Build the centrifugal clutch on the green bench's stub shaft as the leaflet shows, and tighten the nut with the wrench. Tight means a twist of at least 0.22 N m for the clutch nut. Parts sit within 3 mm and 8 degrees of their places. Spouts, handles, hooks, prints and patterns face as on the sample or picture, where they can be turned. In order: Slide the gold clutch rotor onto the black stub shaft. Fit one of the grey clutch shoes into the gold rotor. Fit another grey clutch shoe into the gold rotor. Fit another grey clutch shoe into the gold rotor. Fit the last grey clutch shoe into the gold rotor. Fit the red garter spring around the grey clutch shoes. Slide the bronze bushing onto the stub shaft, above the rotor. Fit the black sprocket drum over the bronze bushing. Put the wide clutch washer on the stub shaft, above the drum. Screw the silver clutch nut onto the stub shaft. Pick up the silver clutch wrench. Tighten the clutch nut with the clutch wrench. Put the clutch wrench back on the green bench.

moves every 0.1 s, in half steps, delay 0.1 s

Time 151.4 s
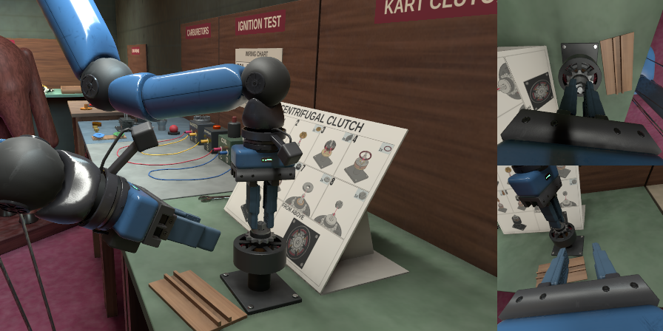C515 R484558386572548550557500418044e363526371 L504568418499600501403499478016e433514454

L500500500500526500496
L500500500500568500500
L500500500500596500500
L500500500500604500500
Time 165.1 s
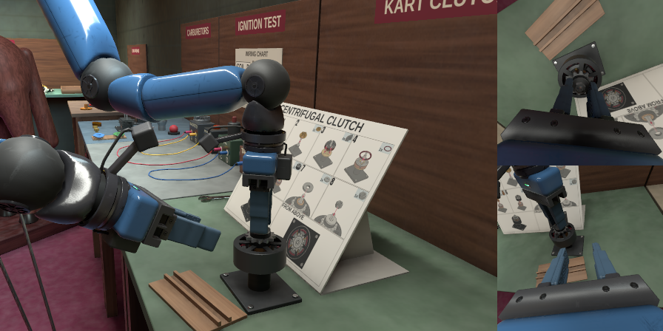C515 R484558386572548550557500418044e363526371 L504569418499600501496499600028e433514454

L500500500502390499500
L500500500499398498500
L500500500499436498500
L498500501500478500500
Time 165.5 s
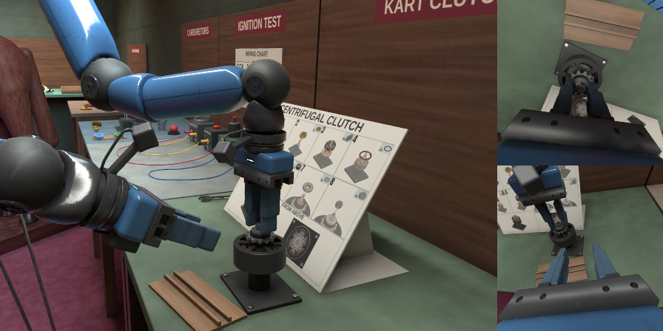C515 R484558386572548550557500418044e363526371 L504569418500600501433499575028e433514454

hold
L500498500500500500500
hold
L500500500500500500485
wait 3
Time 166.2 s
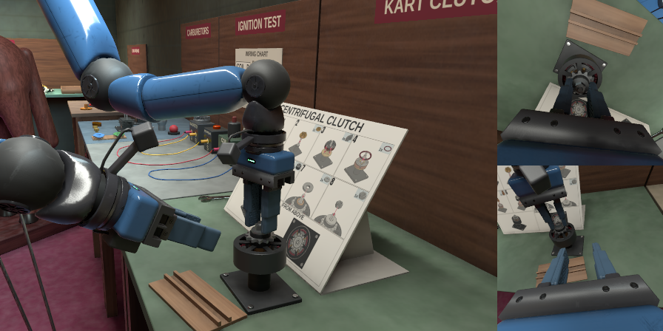C515 R484558386572548550557500418044e363526371 L504569418499600501432499573028e433514454

hold
hold
L500498500500508500500
L500498500500544500496
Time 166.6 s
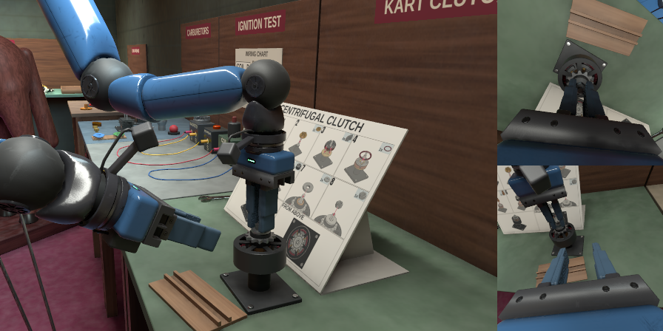C515 R484558386572548550557500418044e363526371 L504569418499600501433499574016e433514454

L500498500500582500500
L500498500498598501500
L500498500498602501500
L500498500498602501500
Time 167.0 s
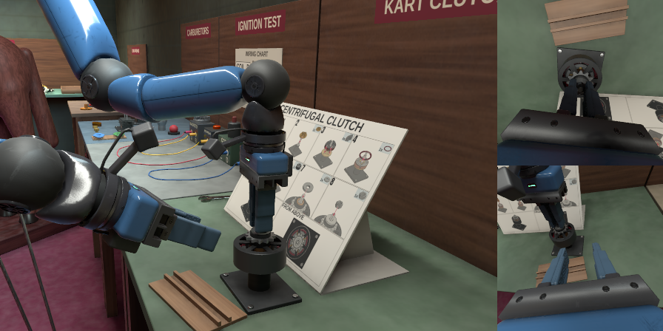C515 R484558386572548550557500418044e363526371 L504569418499600501487499599016e433514454

L500498500500602500500
L500498500500602500500
L500498500499604503500
L500498500499604503500
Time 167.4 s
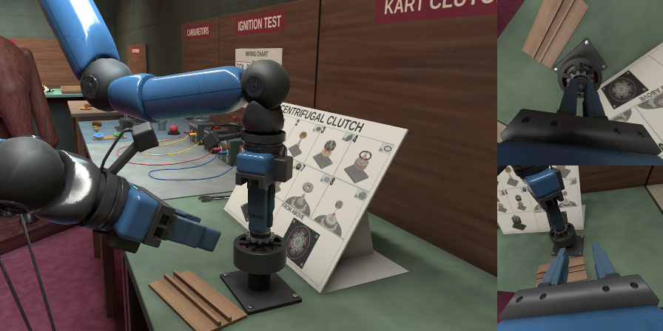C515 R484558386572548550557500418044e363526371 L504569418500600501560499580016e433514454

L500498500498602501500
L500498500498602501500
L500498500498602501500
L500498500498602501500
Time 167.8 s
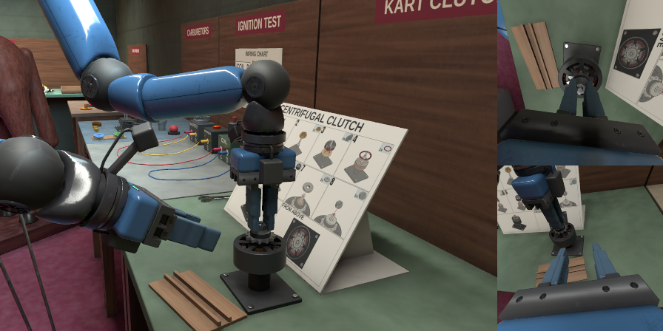C515 R484558386572548550557500418044e363526371 L504569418499600501599500514016e433514454

L500498500498604501500
L500498500498604501500
L501498502498602501500
L501498502498602501500
